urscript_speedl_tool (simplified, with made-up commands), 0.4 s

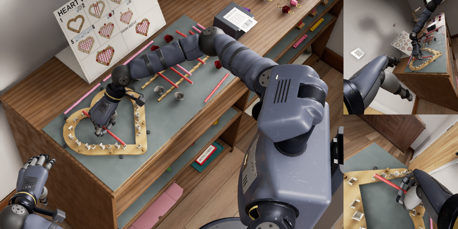R -139 1594 992, 2 100 -2, -67 0 -74, 0, tips 17 38 105, 19 55 108, 6 45 62, -10 42 56, -22 42 51. L -270 1373 685, 8 91 40, -8 40 -91, 96, tips 15 12 123, 21 -106 124, 4 -106 125, -13 -107 122, -28 -104 102. Camera 1621, 5 83 56, 100 -5 0

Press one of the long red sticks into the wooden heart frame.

right: speedl(in_tool([-0.001, 0.001, 0.028, 0.00, 0.02, 0.03]), a=5)
right: rq_move(254)
right: set_thumb([0.000, 0.000, 0.000])
right: set_index([0.002, 0.000, -0.003])
right: set_middle([0.000, 0.000, 0.000])
right: set_ring([0.000, 0.000, 0.000])
right: set_little([0.000, 0.000, 0.000])
left: speedl(in_tool([0.000, 0.000, 0.000, 0.00, 0.00, 0.00]), a=5)
left: rq_move(0)
left: set_thumb([0.000, 0.000, 0.000])
left: set_index([0.000, 0.000, 0.000])
left: set_middle([0.000, 0.000, 0.000])
left: set_ring([0.000, 0.000, 0.000])
left: set_little([0.000, 0.000, 0.000])
